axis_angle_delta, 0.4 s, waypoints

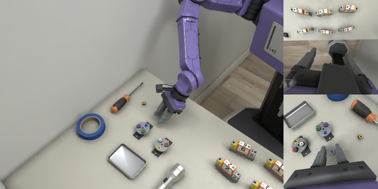R 633 -142 33, 55 -15 -82, -26 -97 0, 31. L 397 231 230, 0 0 -100, 0 -100 0, 94. Camera 1011 392 985, -31 -55 -78, -83 56 -6

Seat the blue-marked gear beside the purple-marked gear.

right position: 0.1 0.0 -1.4; rotation: 0.11 0.79 -0.60 0.1
left position: 0.0 0.0 0.0
